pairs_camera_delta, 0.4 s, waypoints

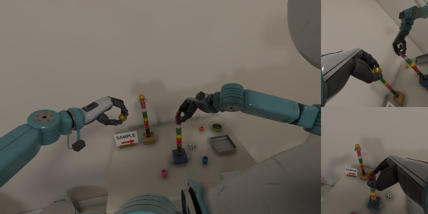R 74 44 635, -61 69 39, -8 -54 84, 8, tips 15 31 124, 16 64 125, 7 43 68. L -137 34 560, 47 37 80, -45 88 -14, 18, tips 17 -30 125, 24 -62 125, 6 -63 125. Base. Camera 635, -9 -83 -55

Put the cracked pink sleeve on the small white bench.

R: position x=-1 y=-10 z=-6 grip=-8 thumb thumb_x=+1 thumb_y=+10 thumb_z=-2 index index_x=+1 index_y=-9 index_z=-2 middle middle_x=+0 middle_y=+1 middle_z=-4 | L: position x=+0 y=+0 z=+0 grip=-15 thumb thumb_x=+0 thumb_y=-13 thumb_z=-4 index index_x=-1 index_y=+7 index_z=-2 middle middle_x=+1 middle_y=+6 middle_z=-2
